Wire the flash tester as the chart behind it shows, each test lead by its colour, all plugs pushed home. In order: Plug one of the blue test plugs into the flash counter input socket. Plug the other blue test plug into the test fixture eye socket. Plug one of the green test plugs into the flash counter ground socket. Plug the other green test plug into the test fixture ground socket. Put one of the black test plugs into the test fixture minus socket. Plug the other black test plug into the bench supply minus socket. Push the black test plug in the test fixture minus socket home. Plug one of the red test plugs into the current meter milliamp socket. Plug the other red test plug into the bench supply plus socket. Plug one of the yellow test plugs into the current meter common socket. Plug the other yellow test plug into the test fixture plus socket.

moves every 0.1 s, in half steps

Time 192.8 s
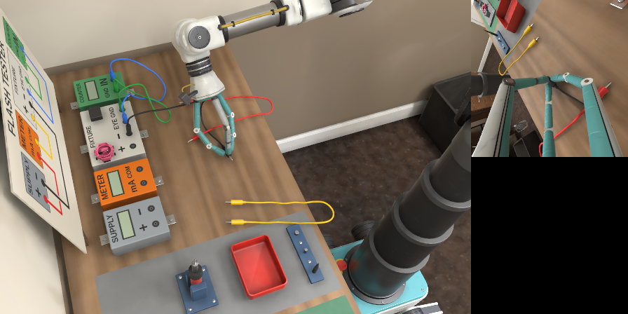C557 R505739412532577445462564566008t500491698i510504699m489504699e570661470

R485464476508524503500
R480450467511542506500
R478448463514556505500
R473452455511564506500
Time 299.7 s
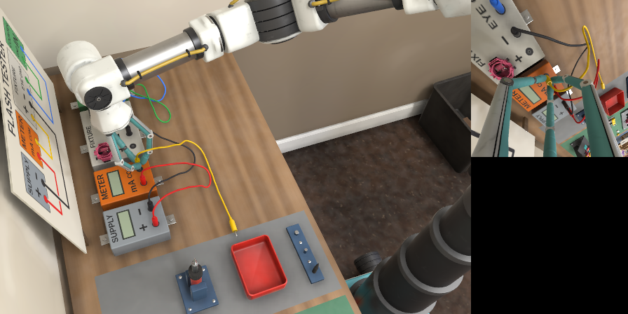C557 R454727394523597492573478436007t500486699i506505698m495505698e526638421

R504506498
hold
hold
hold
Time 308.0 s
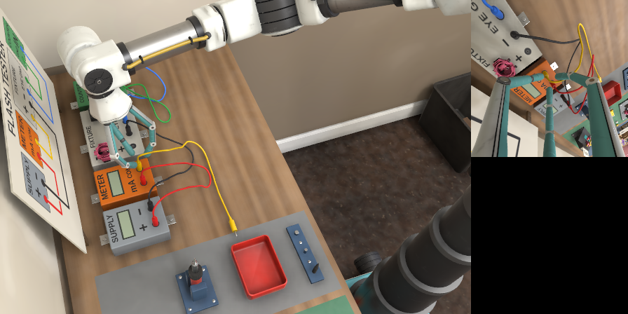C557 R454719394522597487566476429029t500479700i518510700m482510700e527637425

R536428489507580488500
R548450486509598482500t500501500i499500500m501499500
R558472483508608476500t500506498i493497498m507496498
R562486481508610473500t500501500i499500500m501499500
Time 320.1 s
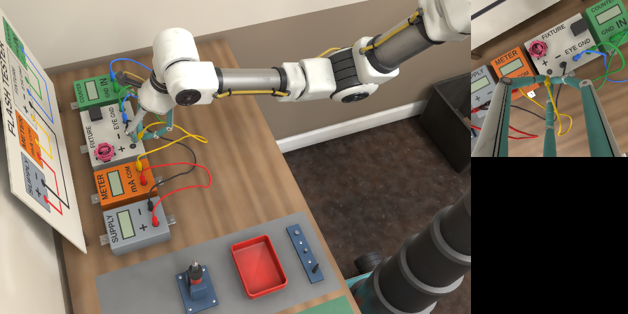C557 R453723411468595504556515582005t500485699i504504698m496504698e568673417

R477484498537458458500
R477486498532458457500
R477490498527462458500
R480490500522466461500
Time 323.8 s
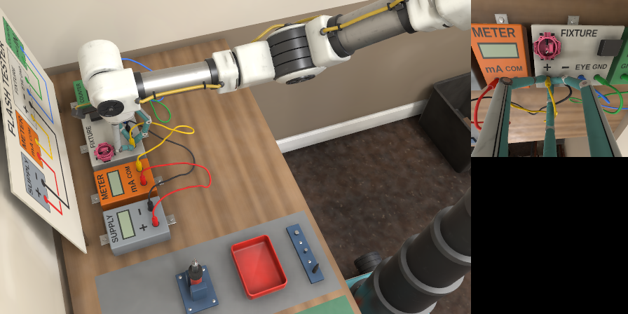C557 R448732412505599510517489598004t500486698i504504698m496505698e535654411

hold
R504506498i472482484m529481483
R503500500t500518494i480487490m521486489
R503498500t500506499i497496498m503496497
Rt500498501i509503501m491503501
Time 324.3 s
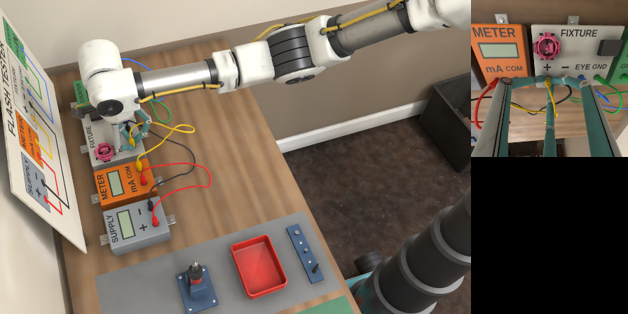C557 R448732412506599510517489598005t500486698i504505698m495505698e535654411

Rt500497502i511504502m489504502
Rt500497501i512504502m488504502
Ri505502501m495502501
R504496498499500502500t500498501i500501500m499500500
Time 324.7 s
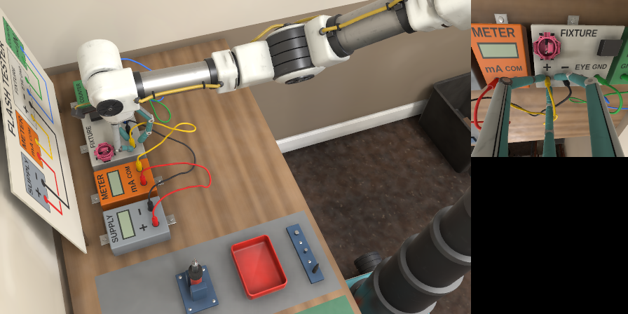C557 R448732412506599510517489598023t500483699i516509700m484509700e535654411

R504482498495500504500t500498501m501500500
R504466498490498507500i499500500m501500500
R503452500486498509500t500500499
R504450501486500509500
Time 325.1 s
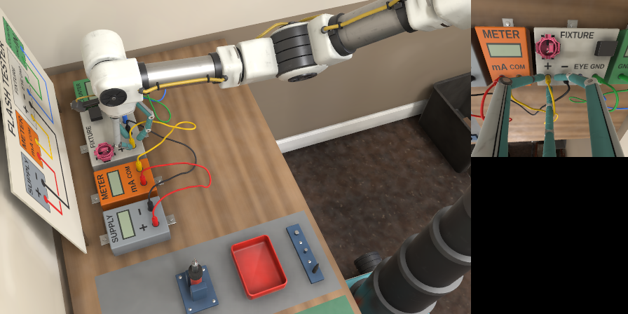C557 R447728412502600505516495599023t500482700i515509699m485509700e538656414

R504466498489500504500t500501500
R502482497
hold
Rt500503500i498498500m503498500
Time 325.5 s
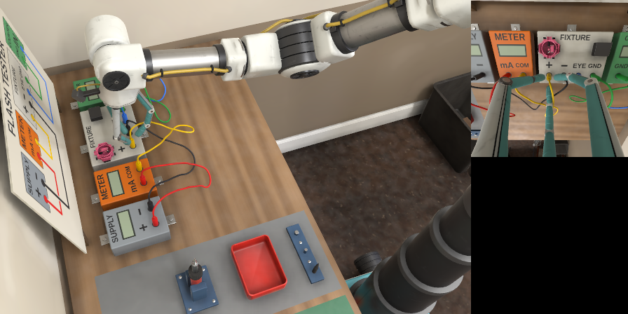C557 R447724411500600500516500599022t500483700i515509699m485509700e539656416

Rt500506500i496497500m505497500
Rt500506500i496497500m505497500
Rt500506500i496498500m505497500
Rt500506500i496498500m505497500
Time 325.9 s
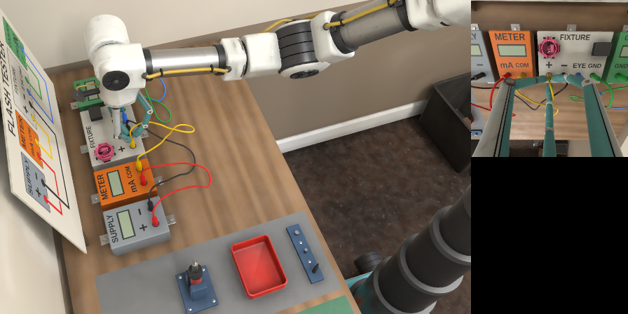C557 R447723411500600500517500599010t500490700i511506699m490505700e539656416

Rt500506500i496498500m505497500
Rt500506500i496498500m505497500
Rt500507499i496498500m505497499
Rt500503499i495497500m506496499
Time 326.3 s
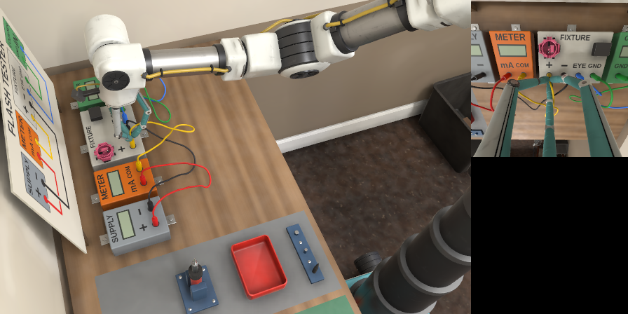C557 R447723411500600500516500599002t500493701i506504700m493504701e539656416

Rm503498499
Ri494496499
Ri493496499
Rt500505498i495498498m505497498
Rt500510496i489494495m512494495
Rt500516494i483491492m518490492
Rt500518493i479488490m521488490
R503500500i479489490
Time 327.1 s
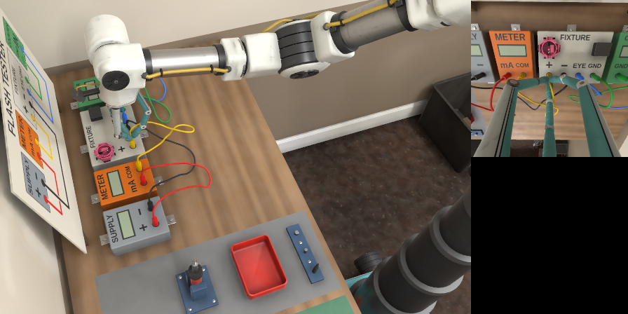C557 R447723411500600500517500599000t500494700i504502700m494504700e539656416

R503506500
R503514500
R506520499t500516494i482491492m519489491
R507526500t500510496i489495495m512493495
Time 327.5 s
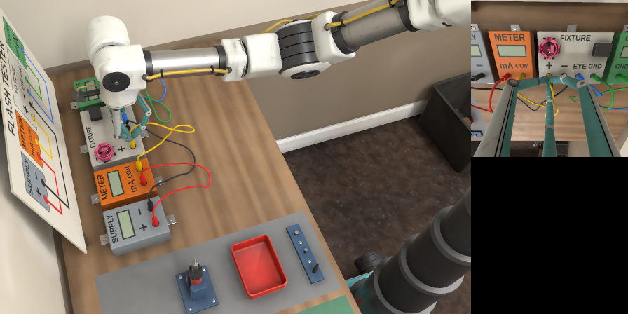C557 R447724411499600500517500599000t500494700i504502700m494504700e539656416

R510532500i490495496
R510538500
R513542500
R513544500
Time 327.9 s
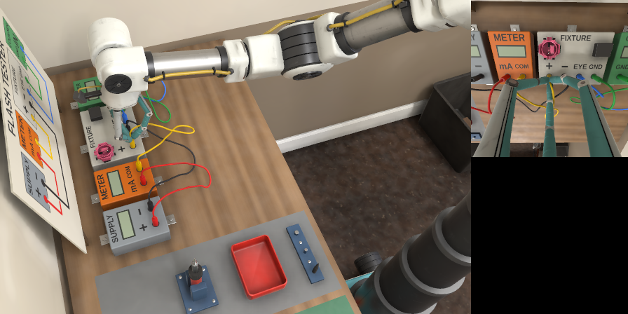C557 R447725411498600500517500599000t500494699i505502699m494505699e539656416

R514544501i489494496m513492496
Rt500511497i486493495m514491496
Rt500513497i484493494m515490496
Rt500514496i483492493m516489495
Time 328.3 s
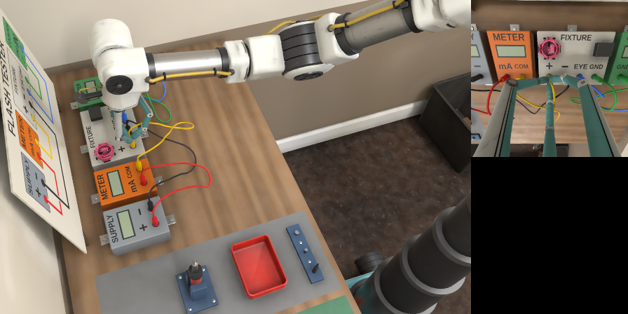C557 R447726411498600500517500599000t500493700i506501699m495504698e540657416

Rt500515495i482492492m517489494
Rt500517494i480492492m518488494
Rt500518493i479491491m519488493
hold
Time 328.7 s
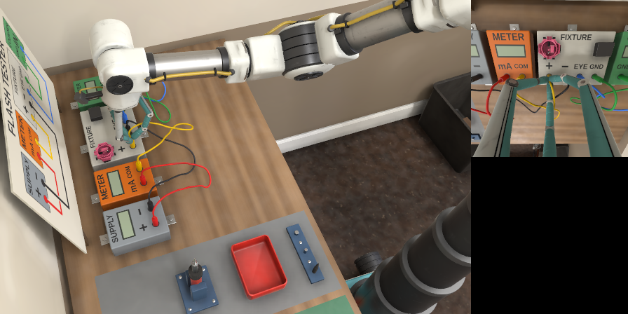C557 R447726411498600500517500599000t500493700i506500699m495504697e540657416

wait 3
R510534500
R507518498t500525490i471486486m527483488
R504502498
R501498498t500516493i480492491m518488493
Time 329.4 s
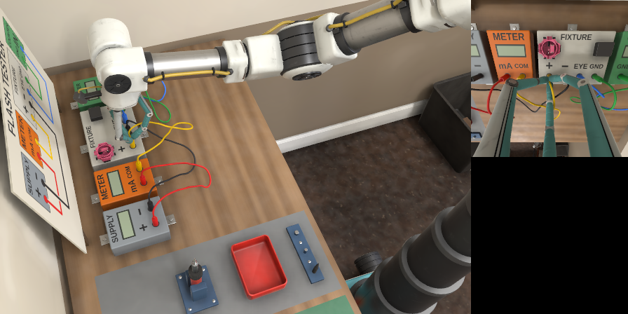C557 R447725411499600500517500599000t500493700i506500699m495504698e539656416

Rt500499498i498502498m501499499
R504502498t500488499i510510500m488506501
Rt500486500i513511501m486507502
Rt500488501i512509501m487507502
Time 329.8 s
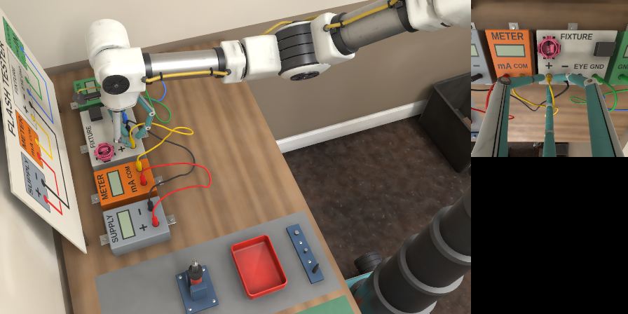C557 R447726411500600500517500599026t500480699i516509699m483509699e539656415

Rt500497501i504503501m496502501
hold
R502492497t500498500i502501500m498501500
R502468497
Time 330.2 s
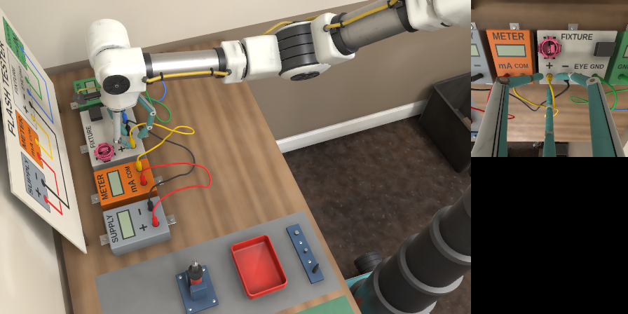C557 R447725411500600500516500599033t500477700i519512700m480511700e540657415

R502438494e490486513
R504406495
R507388498
R518380503
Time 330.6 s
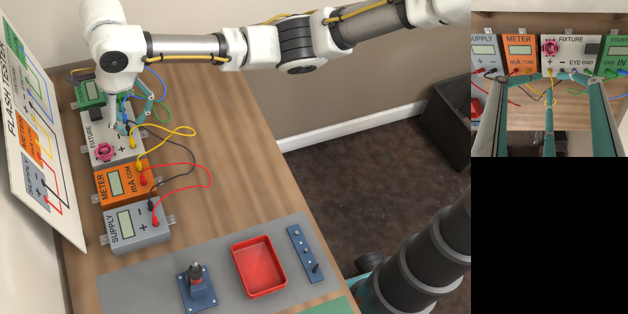C557 R448709411500600500516500599036t500476699i521512699m479512700e538655418

R531384508e496484525
R552412517e517490550
R569444524e539496572
R575474526e550500577
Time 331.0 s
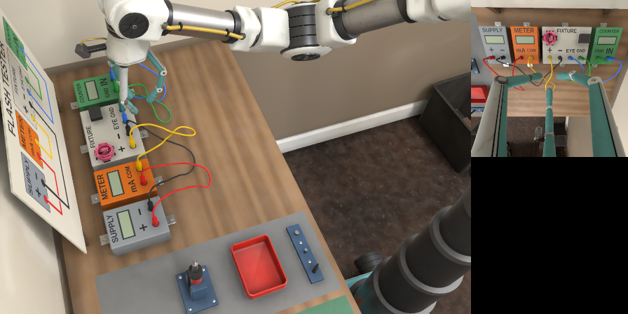C557 R457694414499600500517500599036t500476699i521512699m479512700e542653426

R567488520e547498565
R543494509e529496542
R520496503
hold
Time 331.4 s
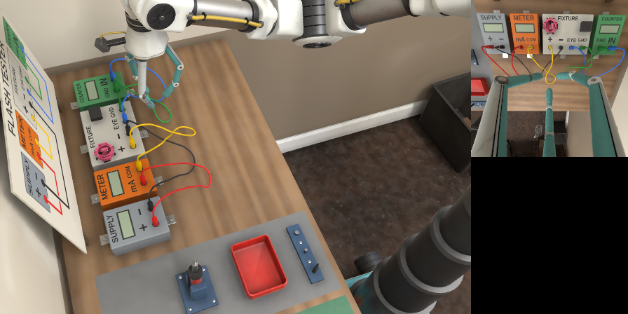C557 R464693416500600500516500599036t500476699i521512699m479512700e548654435

hold
hold
hold
hold
